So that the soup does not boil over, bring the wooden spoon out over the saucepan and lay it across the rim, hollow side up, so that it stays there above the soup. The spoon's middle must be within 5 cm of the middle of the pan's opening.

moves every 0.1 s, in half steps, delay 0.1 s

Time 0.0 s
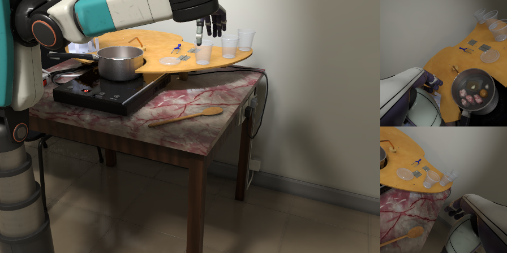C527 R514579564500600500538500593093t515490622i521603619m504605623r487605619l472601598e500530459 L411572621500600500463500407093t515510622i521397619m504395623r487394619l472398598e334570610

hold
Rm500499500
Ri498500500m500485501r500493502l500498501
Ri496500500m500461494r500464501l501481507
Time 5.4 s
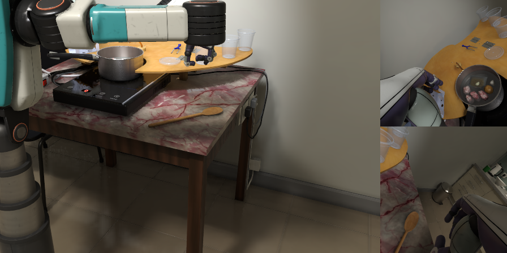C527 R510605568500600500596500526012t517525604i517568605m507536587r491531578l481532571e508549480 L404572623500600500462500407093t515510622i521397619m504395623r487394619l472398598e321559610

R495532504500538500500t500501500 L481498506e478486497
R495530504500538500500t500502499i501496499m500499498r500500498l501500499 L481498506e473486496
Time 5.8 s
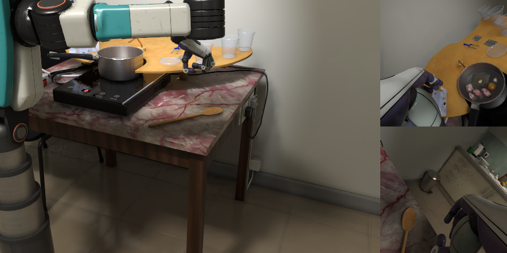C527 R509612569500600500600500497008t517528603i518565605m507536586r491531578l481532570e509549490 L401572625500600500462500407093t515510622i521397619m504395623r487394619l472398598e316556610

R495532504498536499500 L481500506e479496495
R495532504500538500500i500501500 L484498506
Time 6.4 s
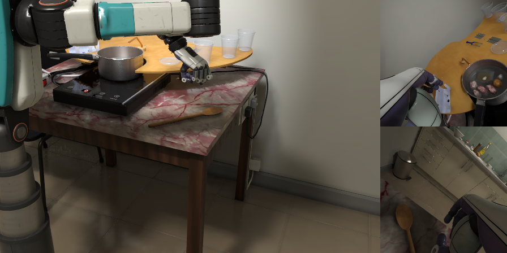C527 R507623570500600500590500456008t517528604i518567605m506536587r491531578l482532571e507551505 L395572627500600500462500407093t515510622i521397619m504395623r487394619l472398598e309555608

R495530504500536500500 L488500504
R495528504500538500500 L487498505
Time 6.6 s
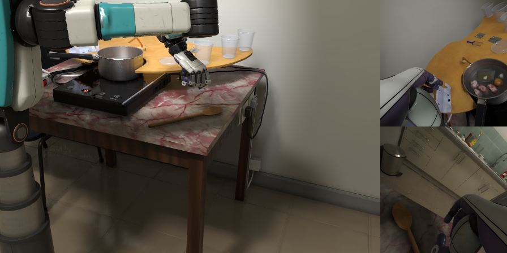C527 R507627571500600500583500444008t517528604i518567605m506536587r491531578l482532571e506553509 L394572627500600500462500407093t515510622i521397619m504395623r487394619l472398598e308556608

R495530504500538500500 L490498503
R495532504500536500500 L492500501
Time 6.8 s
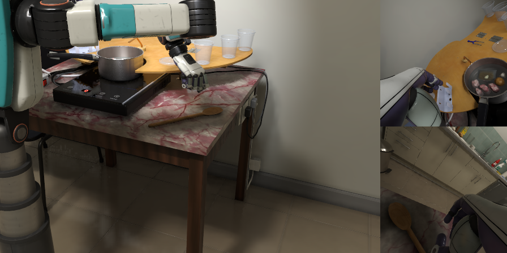C527 R506630571500600500573500432008t517528604i518567605m506536587r491531578l482532571e505555513 L392572628500600500463500407093t515510622i521397619m504395623r487394619l472398598e307556607

R495532504500536500500 L493500503
R495534504500536500500 L493498503
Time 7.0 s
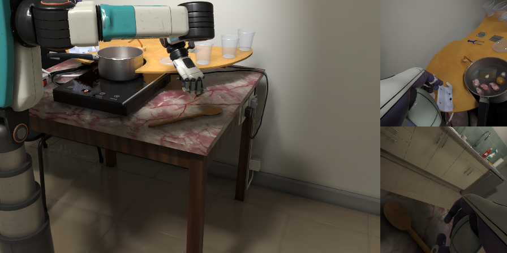C527 R506634572500600500563500423008t517528604i518567605m506536587r491531578l482532571e504557516 L392572628500600500462500407093t515510622i521397619m504395623r487394619l472398598e306556607

R495544504500534500500 L493498503
R494552505500528500500 L494500501
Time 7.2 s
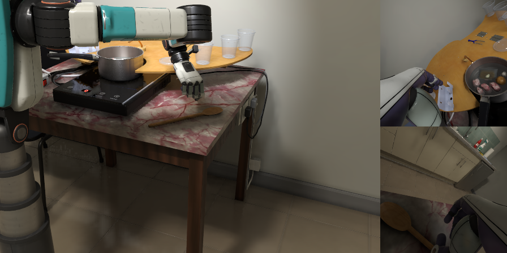C527 R505638572500600500552500415008t517528604i518567605m506536587r491531578l482532571e503560519 L391572629500600500462500407093t515510622i521397619m504395623r487394619l472398598e305556607

R495548504500516500500e488520521 L496500499
R499538502
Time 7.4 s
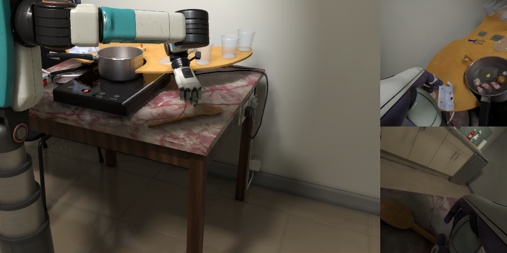C527 R505644573500600499544499410008t517528604i518567605m506536587r491531578l482532571e501563522 L390572629500600500463500407093t515510622i521397619m504395623r487394619l472398598e304556607

R500522500 L498498499
hold
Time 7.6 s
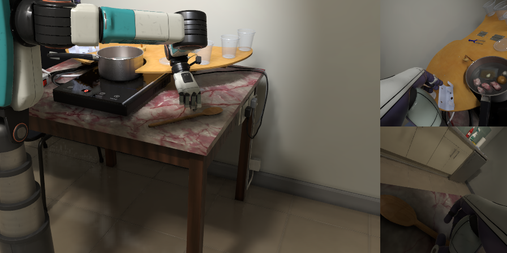C527 R504648573500600499543499410008t517528604i518567605m506536587r491531578l482532571e500565524 L390572629500600500463500407093t515510622i521397619m504395623r487394619l472398598e304556607

hold
hold
R498498499
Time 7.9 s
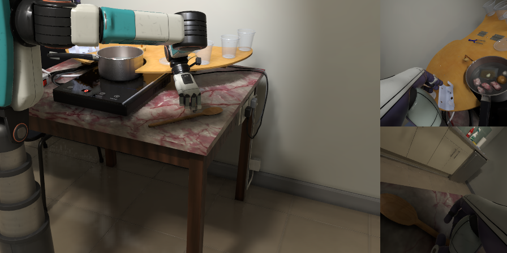C527 R505648573500600500543500410008t517528604i518567605m506536587r491531578l482532571e500565524 L390572629500600500463500407093t515510622i521397619m504395623r487394619l472398598e304556607

R498500499
R499508502500502500500
R499520502t500501500i500498500
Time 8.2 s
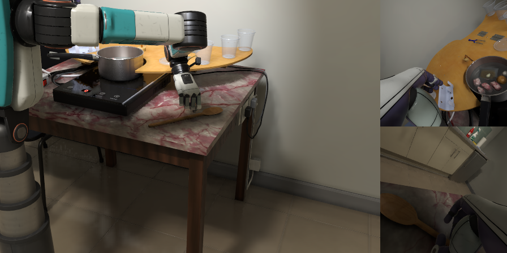C527 R504648573500600500543500410008t517528604i518567605m506536587r491531578l482532571e500565524 L390572629500600500463500407093t515510622i521397619m504395623r487394619l472398598e304556607

R497530500t500505500i500495499
R497534500502500501500
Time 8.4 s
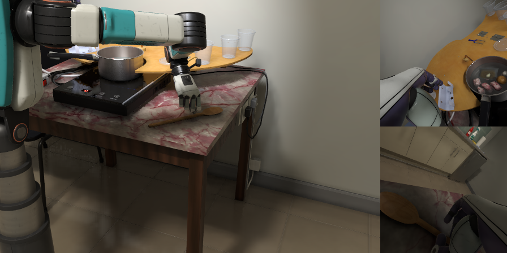C527 R504650573500600500542500409008t517529604i518566605m506536587r491531578l482532571e500566525 L390572629500600500463500407093t515510622i521397619m504395623r487394619l472398598e304556607

R498528499i500495499
R500518500t500502500i500495499
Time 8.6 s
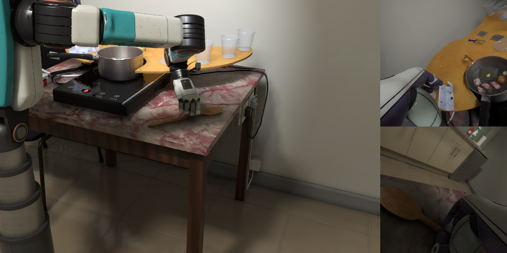C527 R504654573500600500542500409002t517532604i518563605m506536587r491531578l482532571e499569526 L390572629500600500463500407093t515510622i521397619m504395623r487394619l472398598e304556607

R500508500t500502500i500496499
Rt500502500i500496499
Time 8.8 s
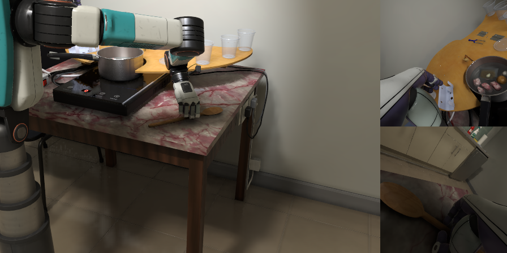C527 R504656573500600500542500409000t517534604i519560604m506536587r491531578l482532571e498570526 L390572629500600500463500407093t515510622i521397619m504395623r487394619l472398598e304556607

Rt500503500i500496499
Rt500500499i500499500m501500499l501500500
